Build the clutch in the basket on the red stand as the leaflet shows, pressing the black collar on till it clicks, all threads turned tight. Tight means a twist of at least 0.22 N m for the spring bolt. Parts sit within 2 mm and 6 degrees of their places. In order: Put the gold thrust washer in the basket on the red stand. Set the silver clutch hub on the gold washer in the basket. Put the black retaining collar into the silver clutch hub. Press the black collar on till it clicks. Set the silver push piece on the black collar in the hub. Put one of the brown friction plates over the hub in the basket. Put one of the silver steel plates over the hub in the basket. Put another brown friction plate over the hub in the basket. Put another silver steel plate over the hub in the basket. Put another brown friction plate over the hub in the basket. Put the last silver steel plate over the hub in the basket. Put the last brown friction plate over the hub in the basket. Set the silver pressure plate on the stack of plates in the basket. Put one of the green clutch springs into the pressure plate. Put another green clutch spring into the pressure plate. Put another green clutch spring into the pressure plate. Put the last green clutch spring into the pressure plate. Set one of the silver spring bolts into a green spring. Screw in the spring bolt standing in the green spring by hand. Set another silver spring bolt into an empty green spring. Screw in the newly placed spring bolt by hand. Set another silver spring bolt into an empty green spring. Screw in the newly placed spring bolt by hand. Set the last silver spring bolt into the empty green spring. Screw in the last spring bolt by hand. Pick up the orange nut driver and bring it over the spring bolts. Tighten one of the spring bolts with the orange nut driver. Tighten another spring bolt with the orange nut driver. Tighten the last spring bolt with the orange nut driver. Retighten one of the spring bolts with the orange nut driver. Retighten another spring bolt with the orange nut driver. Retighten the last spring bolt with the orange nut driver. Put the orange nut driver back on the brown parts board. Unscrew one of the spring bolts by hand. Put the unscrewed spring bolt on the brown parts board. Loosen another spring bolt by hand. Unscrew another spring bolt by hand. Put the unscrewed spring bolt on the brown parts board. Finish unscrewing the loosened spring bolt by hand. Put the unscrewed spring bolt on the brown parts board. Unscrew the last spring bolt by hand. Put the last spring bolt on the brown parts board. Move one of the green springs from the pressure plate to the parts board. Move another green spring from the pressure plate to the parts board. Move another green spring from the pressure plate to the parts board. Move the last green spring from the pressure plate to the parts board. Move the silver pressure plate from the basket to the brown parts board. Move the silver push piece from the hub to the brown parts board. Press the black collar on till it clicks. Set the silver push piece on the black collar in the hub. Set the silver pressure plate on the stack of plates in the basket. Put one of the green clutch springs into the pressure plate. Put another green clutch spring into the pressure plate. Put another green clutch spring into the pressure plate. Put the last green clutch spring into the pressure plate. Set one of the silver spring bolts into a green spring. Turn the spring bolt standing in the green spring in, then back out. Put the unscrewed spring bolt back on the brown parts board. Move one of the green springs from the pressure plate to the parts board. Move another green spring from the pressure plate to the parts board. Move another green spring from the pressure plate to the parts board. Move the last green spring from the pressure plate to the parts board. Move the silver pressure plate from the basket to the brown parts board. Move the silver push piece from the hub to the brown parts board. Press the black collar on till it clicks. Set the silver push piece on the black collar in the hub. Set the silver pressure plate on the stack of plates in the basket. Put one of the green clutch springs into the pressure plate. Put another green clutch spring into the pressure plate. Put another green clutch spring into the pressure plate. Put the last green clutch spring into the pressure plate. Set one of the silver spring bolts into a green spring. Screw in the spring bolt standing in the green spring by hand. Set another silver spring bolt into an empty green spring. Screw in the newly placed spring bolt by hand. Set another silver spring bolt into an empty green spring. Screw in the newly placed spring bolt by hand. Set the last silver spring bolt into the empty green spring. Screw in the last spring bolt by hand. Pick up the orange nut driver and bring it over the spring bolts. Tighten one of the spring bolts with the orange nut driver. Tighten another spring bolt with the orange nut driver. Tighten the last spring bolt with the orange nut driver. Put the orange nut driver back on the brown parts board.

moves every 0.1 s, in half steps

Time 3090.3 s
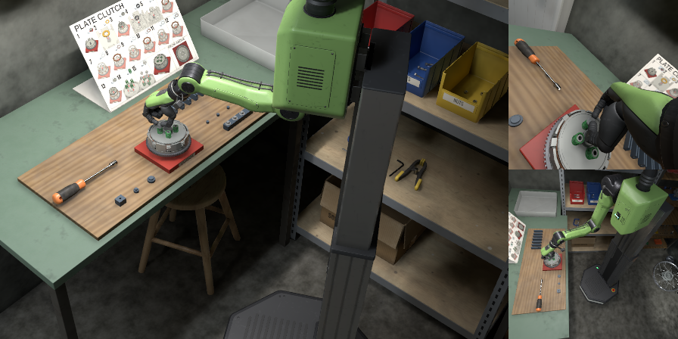C543 R445833657500600500408500539001t518534606i519556608m506544574r490540566e539789634

Rt500505498i500497499m500500497
Rm500500497r500500497
Ri501496498m500500497r500500497
R500500500t501505498i501495497m500500497
Ri501494497m500500497r500501497
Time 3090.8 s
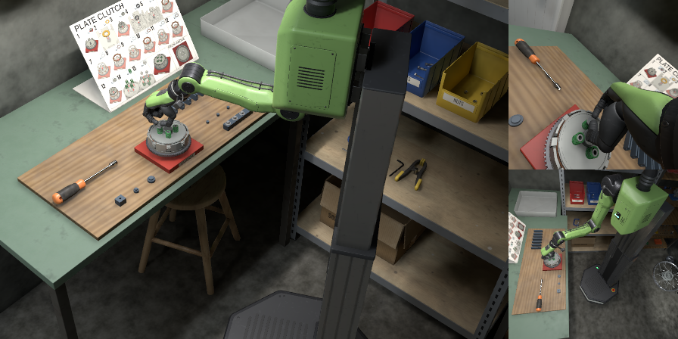C543 R445833657500600500408500539000t517535606i519556608m506544569r490540561e539789634

Rm500500497
hold
Rm500500497r500501497
hold
hold
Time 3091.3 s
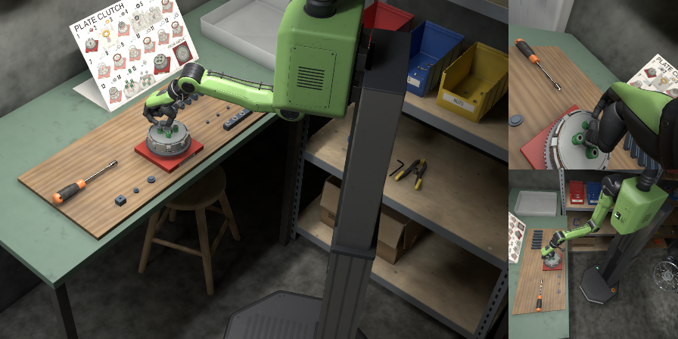C543 R445833657500600500408500539000t517535606i519556608m507544564r490542557e539789634

Rm500501498r500501499
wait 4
Rt501503498i501498498m500500501r500500501
Rt500498500i500504500m500500502r500499502
Ri500505500m500500503r500499503
hold
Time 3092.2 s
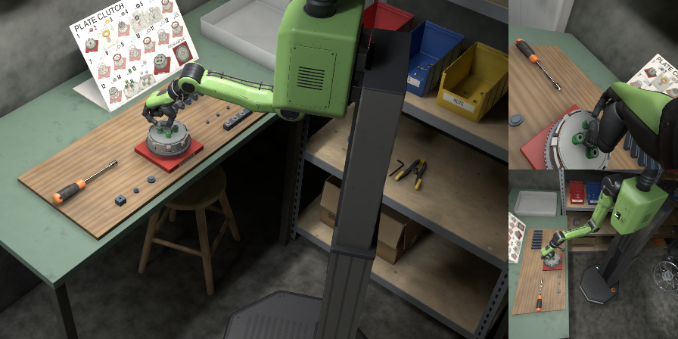C543 R445833657500600500408500539003t518534606i519559608m506545565r490542558e540789634

Rt501498500i499502500m500500502r500500502
Rt501499500m500499502
Rt501500500i500499500r500500502
Rt501503499i501496499m500500502
Rt500506498i501492498
Rt500508498i501490498
Rt498507498i501492498
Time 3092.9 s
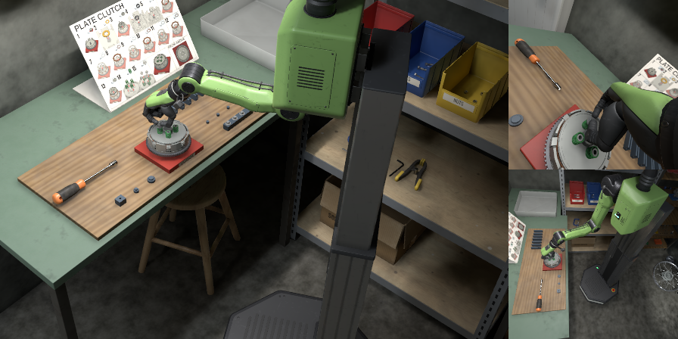C543 R445833657500600500408500539000t519535606i519556608m507545568r490542561e540789634

Rm500500501
Rr500500501
Rt498508496i502493496
hold
Rt498508496i503492496
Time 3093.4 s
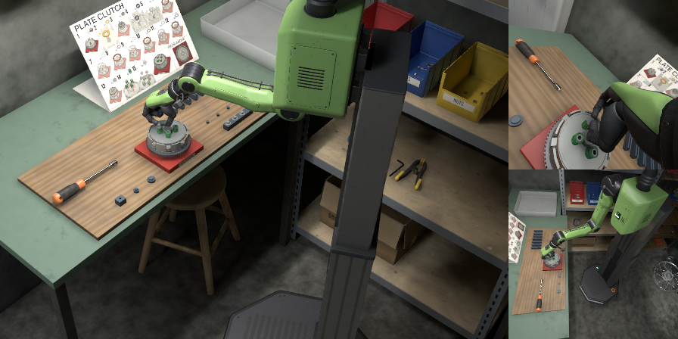C543 R445832657500600500408500539000t516536606i520556609m507545569r490542562e539789635

Rt498509497
Rt498509497
Ri499492496
Rt497501499i502499499
Rt495499499i503501499
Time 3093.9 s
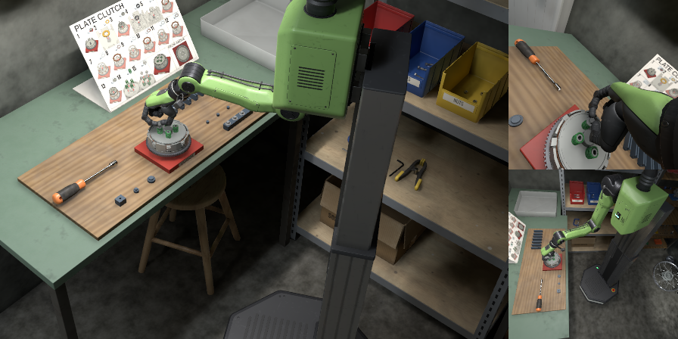C543 R445833657500600500408500539000t511537607i525554608m507545569r490542562e540789635

Ri503503500
Rt499498499i500504500
Rt505497500i496504501
Rt508497500i492504500
Rt509497500i493503500
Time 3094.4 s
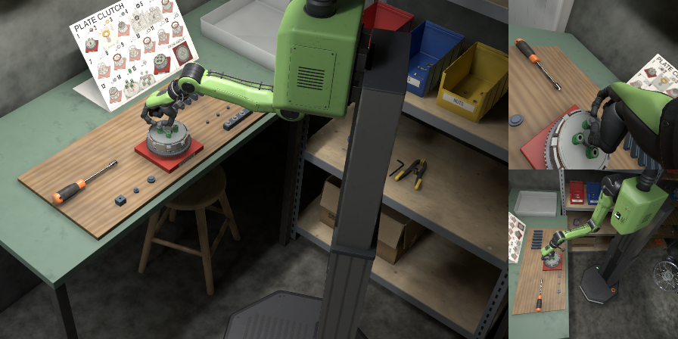C543 R445833657500600500408500539004t515534606i521560608m507545569r490542562e540789634

Rt506500499i496499499
Rt502504499i499494498
Rt501508498i501490497
Rt499508498i501491497
hold
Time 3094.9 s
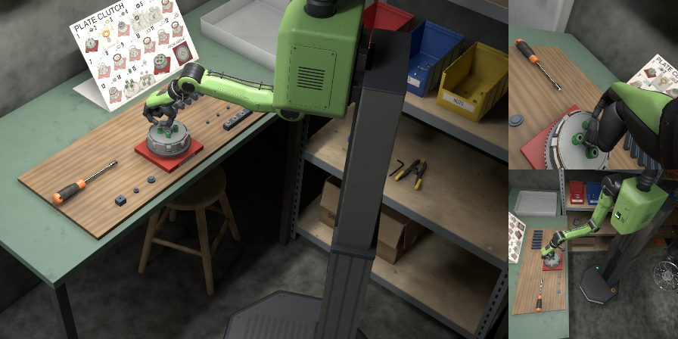C543 R445832657500600500408500539000t518535606i519556608m507545569r490542562e540789634

Rt498508497
R500502500i502492497
Rt498508497
Rt498509496i503492496
Rt498509496i502492496
Ri501491496
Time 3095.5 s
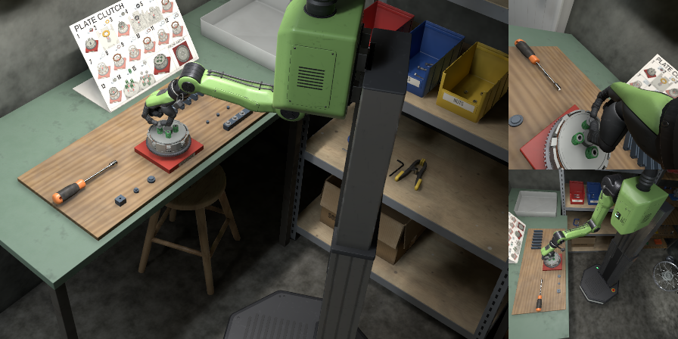C543 R445832657500600500408500539000t515536607i523555609m507545569r490542562e539789634

Rt499509496
Rt497502499i502498499
Rt495500499i502501499
Rt495499499i503503499
Rt498498500
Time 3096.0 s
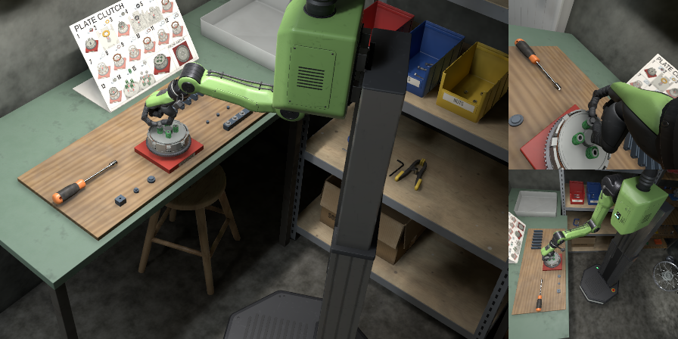C543 R445833657500600500408500539000t509536606i526555608m507545569r490542562e540789634

Rt503497500i498504500
Rt508497500i494504500
Rt509498500i491503501
Ri494500500
Rt503503499i497496499
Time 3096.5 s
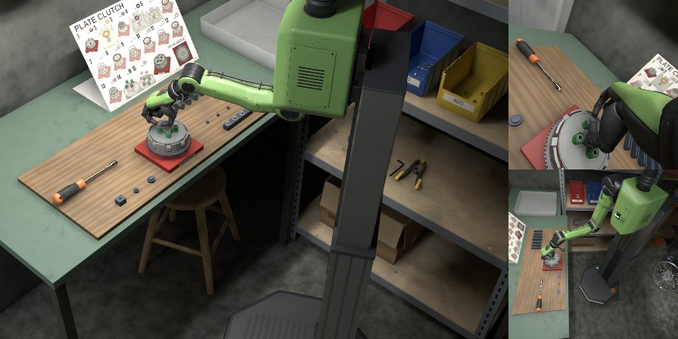C543 R445833657500600500408500539004t517533606i519560608m507545569r490542562e540789634

Rt501507498i500492498
Rt501509497i502491497
Rt499507498
Ri502492497
Rt498508497
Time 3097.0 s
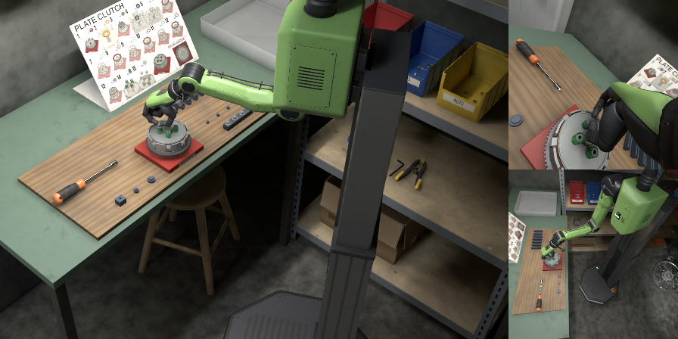C543 R445832657500600500408500539000t518535607i520556608m507545569r490542562e540789634

Ri501492496
Rt498508496i501492496
Rt498509496
Ri501492496
Rt499510496i501491496
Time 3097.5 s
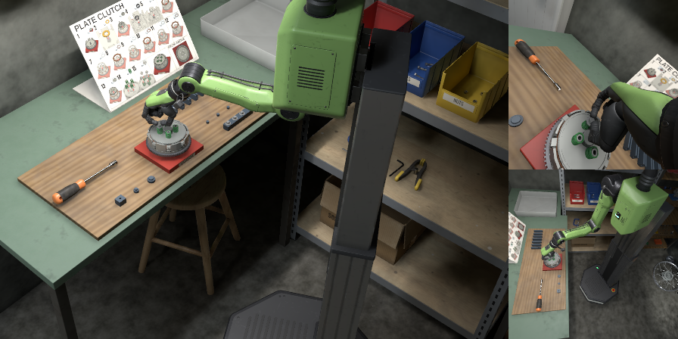C543 R445832657500600500408500539000t513536607i522555609m507545569r490542562e540789634

hold
Rt497501499i503499499
Rt496499499i503502499
Rt496498499i502503499
Rt500497499i499504500
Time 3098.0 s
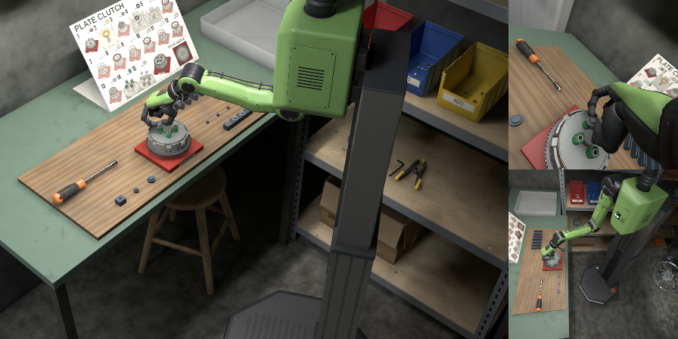C543 R445833657500600500408500539000t508536606i527556607m507545569r490542562e540789634

Rt506497500i495505501
Rt509497500i492504500
Rt508498500i493502500
Rt504501499i496498499
Rt502505499i500493499
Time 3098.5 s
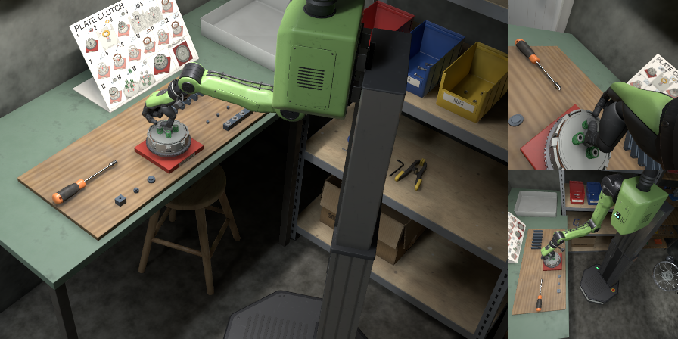C543 R445833657500600500408500539003t518534605i518559608m507545569r490542562e540789634

Rt501508498i501490498
Rt499508498i501491497
hold
hold
Rt498508496i502492496
hold
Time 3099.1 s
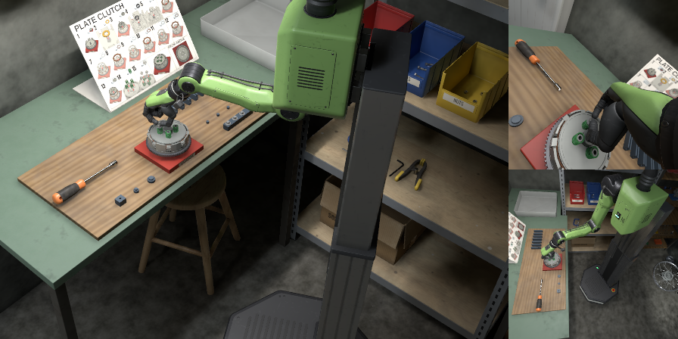C543 R445832657500600500408500539000t517535607i519556609m507545569r490542562e539789634

Rt498509496i503492496
Rt498509496
Rt498510496i501491496
Ri500491496
Rt498502499i502498499
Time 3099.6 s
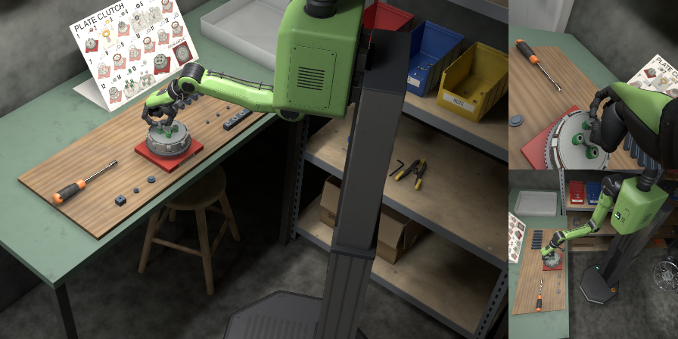C543 R445832657500600500408500539000t511537606i524554609m507545569r490542562e539789634

Rt497499499i504501499
Rt496498500i503503500
Rt499498500i501504500
Rt504497500i497504500
Rt508497500i493504500
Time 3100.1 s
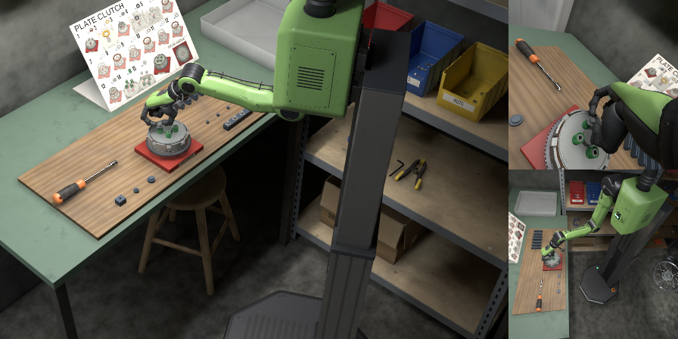C543 R445833657500600500408500539002t511534606i525558608m507545569r490542562e540789634

Rt509498500i492503500
Rt506500500i494500500
Rt503504499i498495499
Rt501507498i501491498
Rt501508497i502490497
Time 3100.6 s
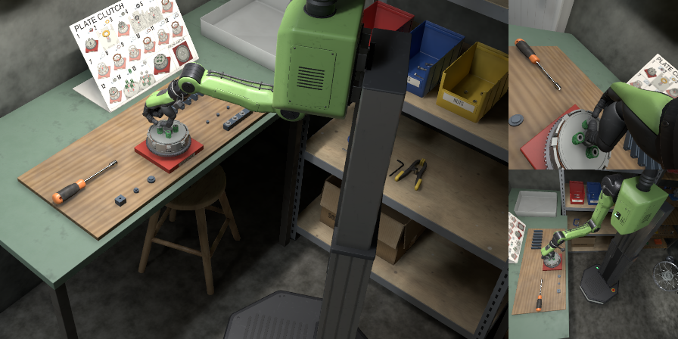C543 R445833657500600500408500539001t518535606i519556608m507545569r490542562e540789634

Rt499507497
hold
Rt498508496
Rt498508496i502492496
Rt498509496
Rt498509497
Ri500491496
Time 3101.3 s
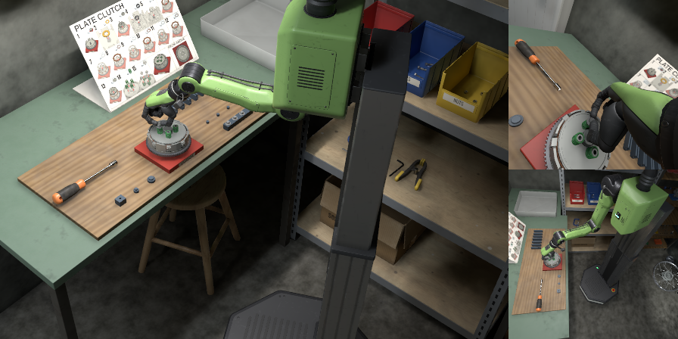C543 R445832657500600500408500539000t515535607i522556609m507545569r490542562e539789634

Rt499510496
hold
Rt495501499i502500499
Rt494499499i504502499
Ri503503499
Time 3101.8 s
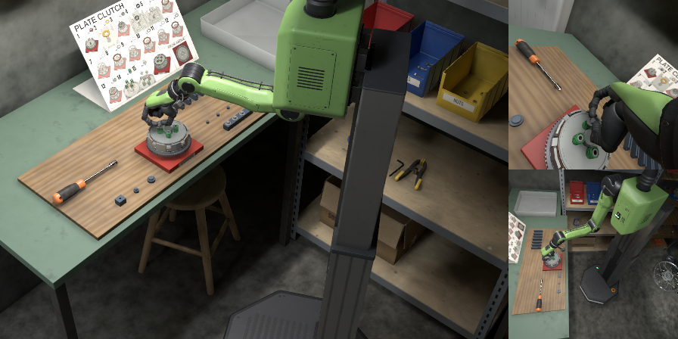C543 R445833657500600500408500539000t510537606i526554608m507545569r490542562e540789634

Rt501497500i499504500
Rt506497500i494504500
Rt510497500i492503500
Rt508499500i494501500
Rt504502499i497497499
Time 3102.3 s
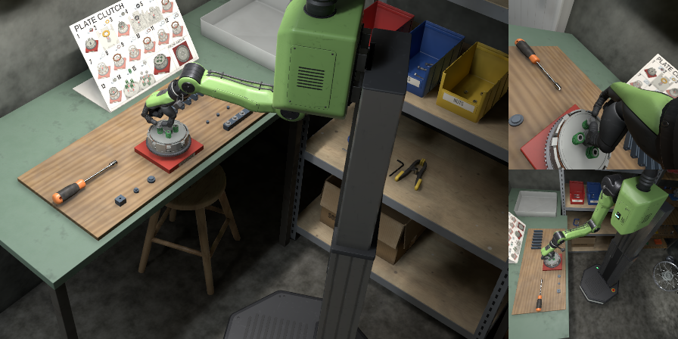C543 R445833657500600500408500539004t517533606i519560608m507545569r490542562e540789634

Rt501506498i500493498
Rt500508497i501490497
Rt499507498
Rt499508497
Ri502493497
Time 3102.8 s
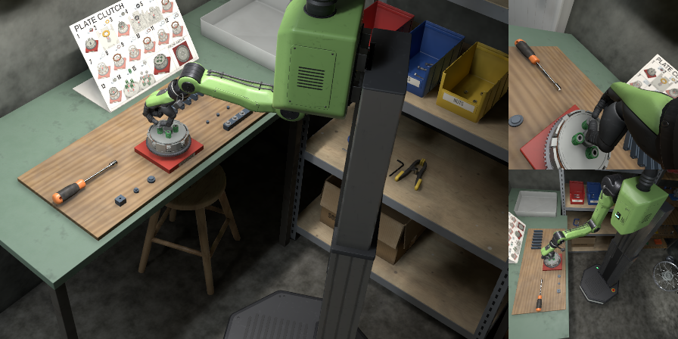C543 R445832657500600500408500539000t517535606i519556608m507545569r490542562e539789634

Rt498508496i502492496
Rt498509496
Ri502492496
Rt498509496
Rt499510496i501491496
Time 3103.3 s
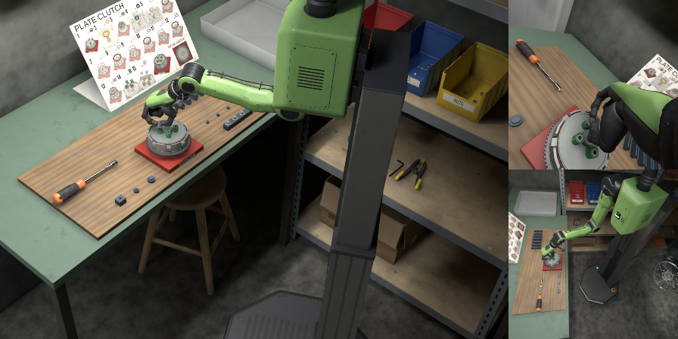C543 R445832657500600500408500539000t514536607i523555608m507545569r490542562e540789634

hold
Rt497502499i502498499
Rt494499499i503501499
Ri503502499
Rt499498500i500504500
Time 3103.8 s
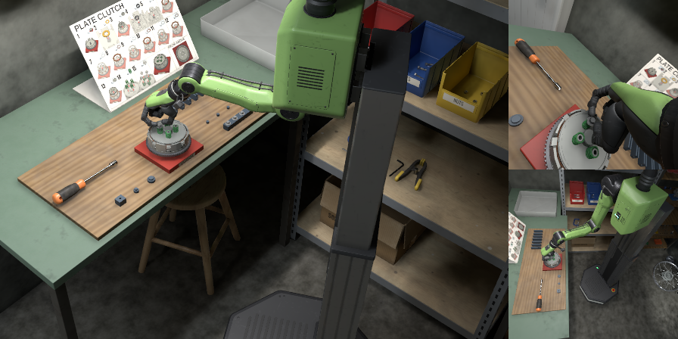C543 R445833657500600500408500539000t508536606i527555608m507545569r490542562e540789634

Rt505497500i496505500
Rt509497500i493504500
Rt509498500i493503500
Rt506501500i496499500
Rt502504499i498494499
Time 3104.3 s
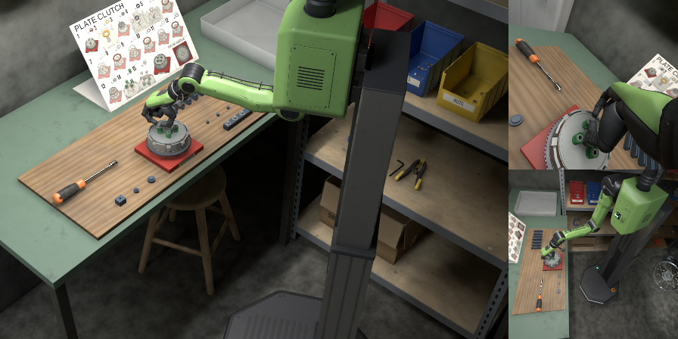C543 R445833657500600500408500539003t519534606i519559608m507545569r490542562e540789634

Rt501508498i501490498
Rt499508497i501491497
hold
Rt498508497
Ri502492496
Rt498508496
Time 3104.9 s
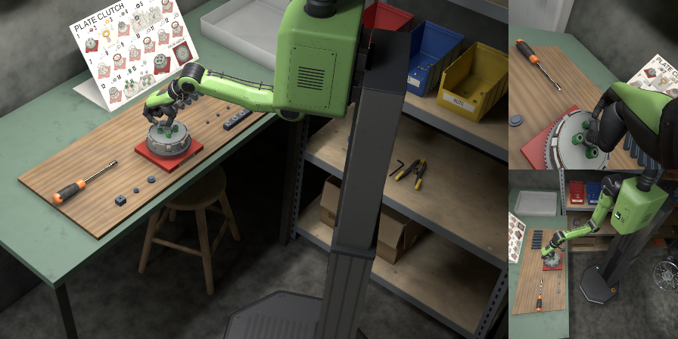C543 R445832657500600500408500539000t517535607i519556608m507545569r490542562e540789634

Rt498509496i503492496
hold
Ri501491496
Rt499510496
Rt496503499i502497499
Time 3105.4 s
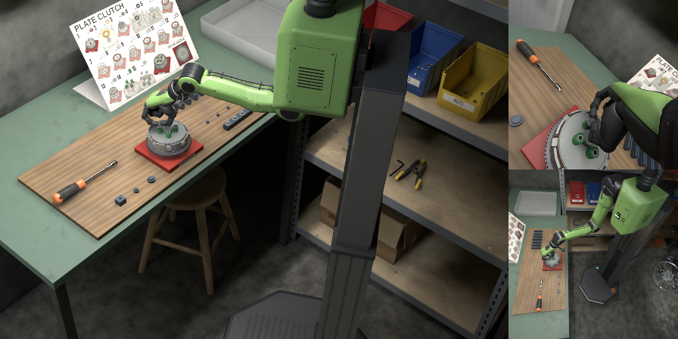C543 R445832656500600500408500539000t513536607i524555609m507545569r490542562e539789634

Rt495500499i503500499
Rt495499499i504502499
Rt498498499i502503500
Rt503497500i498504501
Rt508497500i494504500
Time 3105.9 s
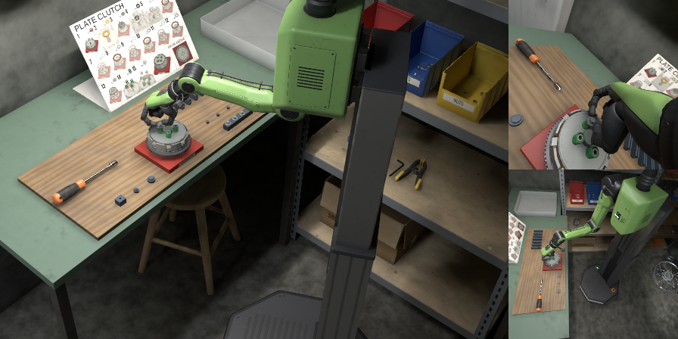C543 R445833657500600500408500539001t510535606i526558608m507545569r490542562e540789634

Rt509497500i491503500
Rt507499500i494501500
Rt503503499i497496499
Rt501507498i500492498
Rt501509498i502490497
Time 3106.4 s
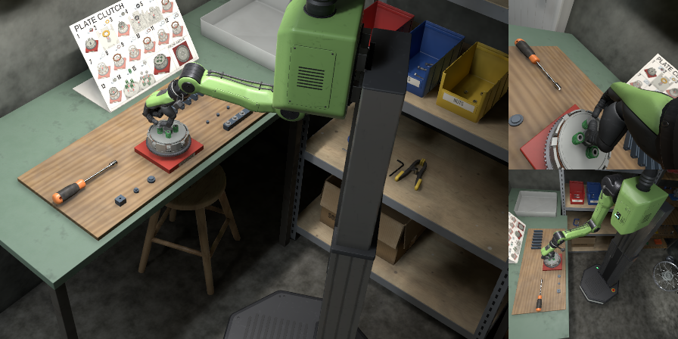C543 R445833657500600500408500539001t518535606i519556608m507545569r490542562e540789634

Rt499507498
hold
Rt498508496
Rt498508496i501492496
Rt498508496i502492496
Rt498509496
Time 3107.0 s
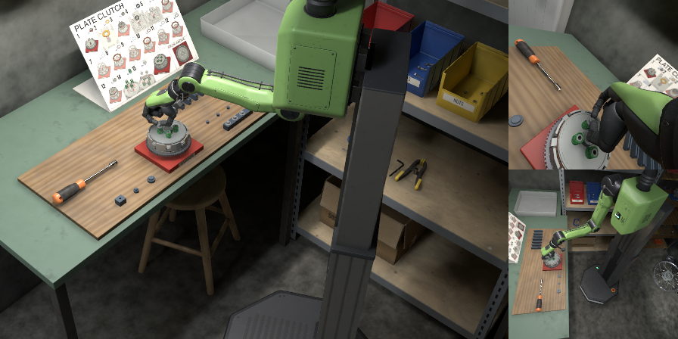C543 R445832657500600500408500539000t516535607i521556609m507545569r490542562e540789634

Ri501491496
Rt499510496i500491496
Rt499510496
Rt496501499i503499499
Rt494499499i503502499
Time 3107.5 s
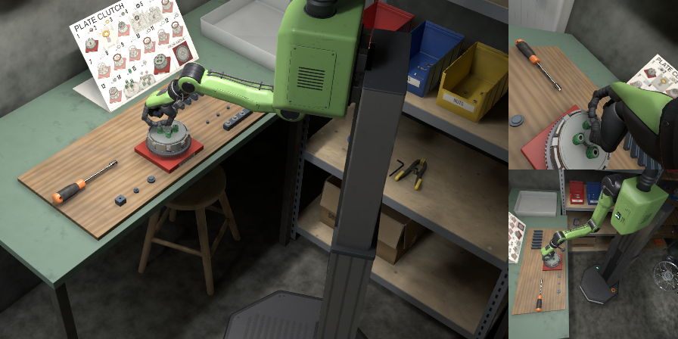C543 R445833656500600500408500539000t511537606i526553608m507545569r490542562e540789634

Ri502503499
Rt500497500i499505500
Rt506497500i495505500
Rt509497500i492504500
Rt508499500i493501500
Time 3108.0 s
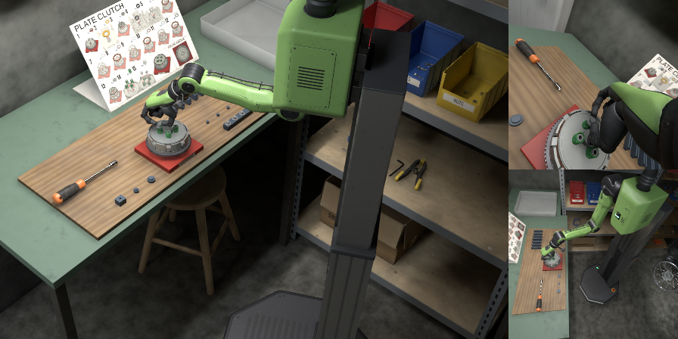C543 R445833657500600500408500539004t515533606i521560608m507545569r490542562e540789634

Rt505501499i496497499
Rt502505499i499493499
Rt501508498i501491498
Rt499508498i501492498
hold
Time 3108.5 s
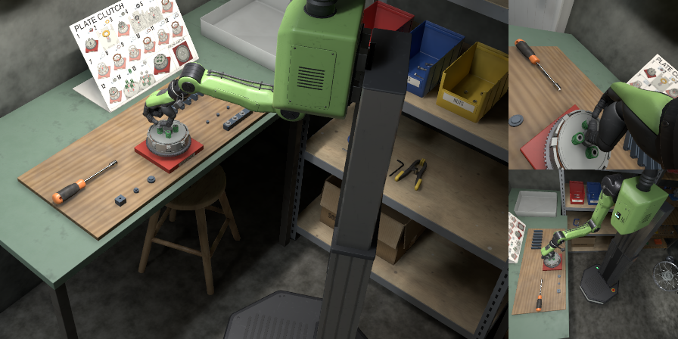C543 R445832657500600500408500539000t518535607i518556608m507545569r490542562e540789634

Ri502492496
Rt498508496
hold
Rt498509496i502492496
Rt498509496i502491496
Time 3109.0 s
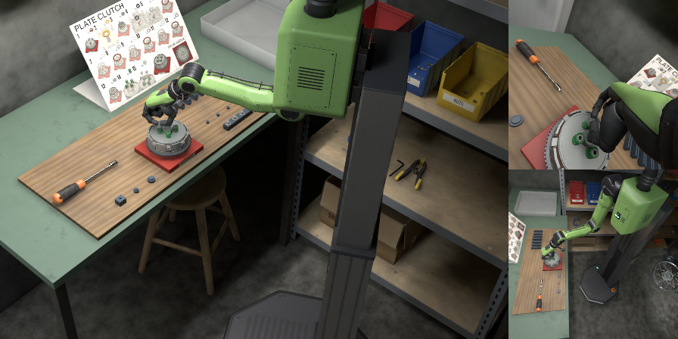C543 R445832657500600500408500539000t514536606i521555609m507545569r490542562e539789634

Rt499509496
Rt500509497
Rt497502499i502499499
Rt495499499i503501499
Ri503502499
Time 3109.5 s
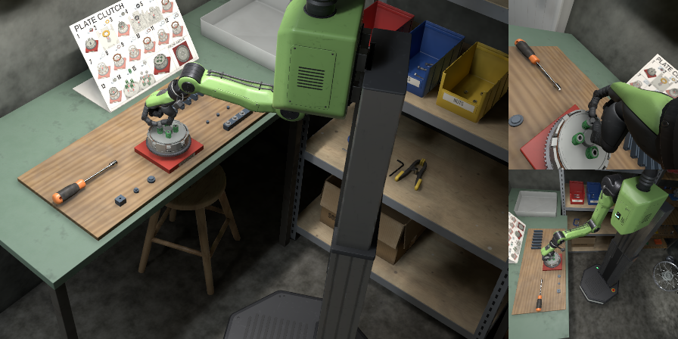C543 R445833657500600500408500539000t509537606i526554608m507545569r490542562e539789634

Rt499498500i501503500
Rt504497500i497504500
Rt508497500i493504500
Rt509498500i492503500
Rt506500500i495500500
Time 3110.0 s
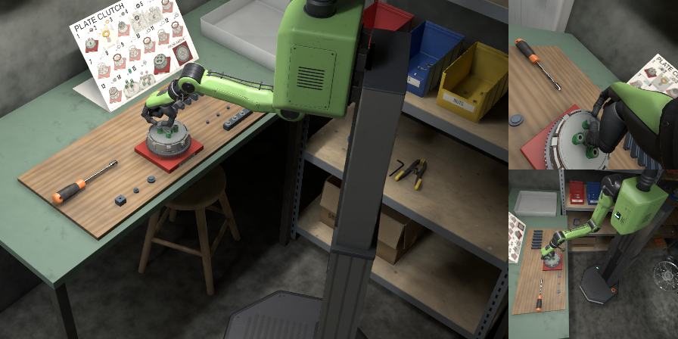C543 R445833657500600500408500539004t517533606i519560608m507545569r490542562e540789634

Rt503503499i499495499
Rt501507498i501491498
Rt500508498i501491498
Rt499508498
Rt498508497i501493497
Ri502492496
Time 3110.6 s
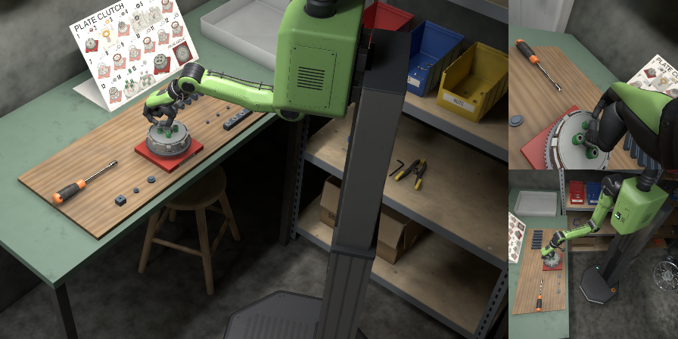C543 R445832657500600500408500539000t518535607i518556609m507545569r490542562e539789634

Rt498508496
hold
Rt498509496i502492496
hold
Rt499510496i502491496
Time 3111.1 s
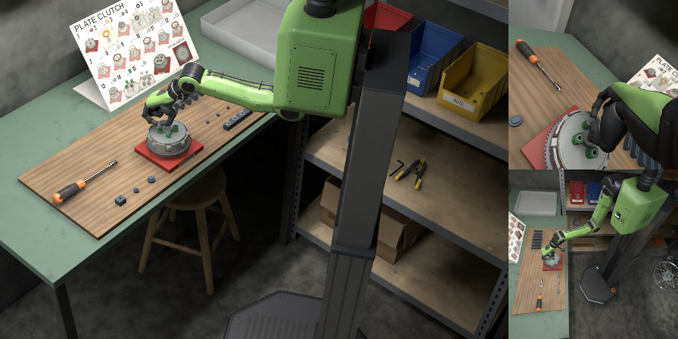C543 R445832657500600500408500539000t514536607i522555609m507545569r490542562e539789634

hold
Rt496500499i503500499
Rt495498499i502503500
Rt497498499
Rt502497500i499505500
